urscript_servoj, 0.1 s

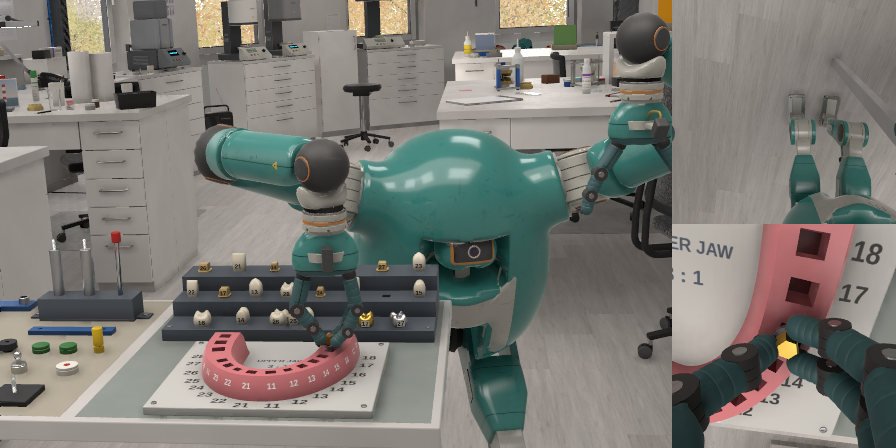R joints 139 69 -97 78 111 -92 -57, 602 -260 68, -1 -1 -100, -5 100 -1, 3, tips 0 -11 146, 12 9 147, -12 9 147. L joints 140 70 -67 89 -66 115 -32, 499 199 208, 0 0 -100, 0 -100 0, 126, tips 0 75 145, 12 -74 147, -12 -74 147. Torso joints 314. Base. Camera 1867 -271 510, -97 2 -22, 3 100 -4
servoj([2.4238, 1.2081, -1.6913, 1.3531, 1.9390, -1.6026, -0.9939]) # right
rq_move(249) # right
set_thumb([0.000, -0.011, 0.146]) # right
set_index([0.012, 0.009, 0.147]) # right
set_middle([-0.012, 0.009, 0.147]) # right
servoj([2.4425, 1.2160, -1.1695, 1.5565, -1.1553, 2.0142, -0.5566]) # left
rq_move(0) # left
set_thumb([0.000, 0.075, 0.145]) # left
set_index([0.012, -0.074, 0.147]) # left
set_middle([-0.012, -0.074, 0.147]) # left
set_torso([0.314])
set_base([0.000, 0.000, 0.0000])

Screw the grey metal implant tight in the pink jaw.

servoj([2.4538, 1.2134, -1.7388, 1.3683, 1.9609, -1.5784, -0.5135]) # right
rq_move(255) # right
set_thumb([0.000, -0.004, 0.143]) # right
set_index([0.012, 0.003, 0.145]) # right
set_middle([-0.012, 0.003, 0.145]) # right
servoj([2.4419, 1.2168, -1.1694, 1.5579, -1.1551, 2.0136, -0.5563]) # left
set_base([0.000, 0.000, -0.0002])
